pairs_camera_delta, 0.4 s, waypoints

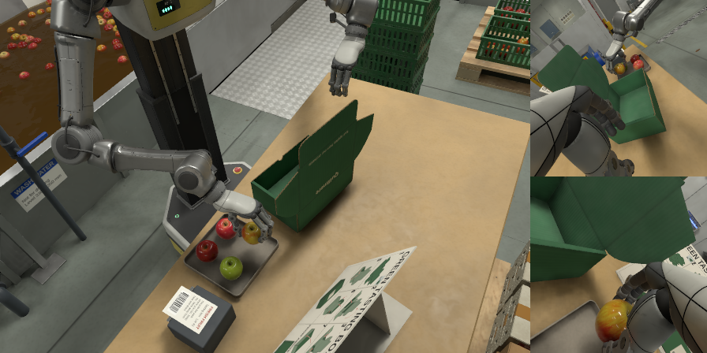R -32 149 1108, 21 81 54, 94 -2 -33, 53, tips 13 15 134, 25 84 135, 6 85 135, -11 79 131. L 229 -277 1260, 6 70 71, 45 -65 61, 43, tips 14 -21 134, 25 -81 136, 6 -80 135, -12 -81 131. Base. Camera 1812, -10 -66 -75

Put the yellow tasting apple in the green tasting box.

R: position x=-11 y=-83 z=-18 rotation rx=-0.8 ry=-6.5 rz=-7.4 grip=-15 thumb thumb_x=+1 thumb_y=+14 thumb_z=-2 index index_x=-1 index_y=-9 index_z=-1 middle middle_x=+0 middle_y=-7 middle_z=-1 ring ring_x=+0 ring_y=+0 ring_z=+0 | L: position x=+0 y=+0 z=+0 grip=+1 thumb thumb_x=+0 thumb_y=+0 thumb_z=+0 index index_x=+0 index_y=+0 index_z=+0 middle middle_x=+0 middle_y=+0 middle_z=+0 ring ring_x=+0 ring_y=+0 ring_z=+0 | base forward=+0 left=+0 turn_left=+0.0
